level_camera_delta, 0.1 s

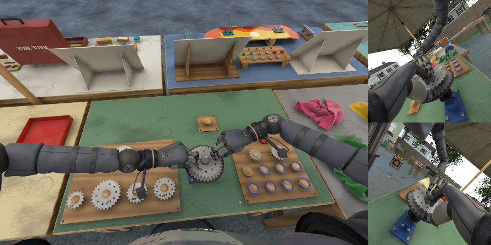R 128 579 249, -52 84 -18, -80 -55 -25, 20, tips 15 27 125, 23 62 125, 6 63 125, -10 43 56, -22 42 51. L 27 577 222, 58 81 11, -78 59 -19, 18, tips 14 -29 124, 24 -61 126, 6 -62 124, -10 -43 56, -22 -42 51. Base. Head -5 55. Camera 721, 0 82 57, 100 0 0

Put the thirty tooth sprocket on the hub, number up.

R504499501500500500499t500501500i500500500m500501500r500500500l501499501 L496500499500500500499t500500500i500500500m500500500r500501501l500500500 B500500500
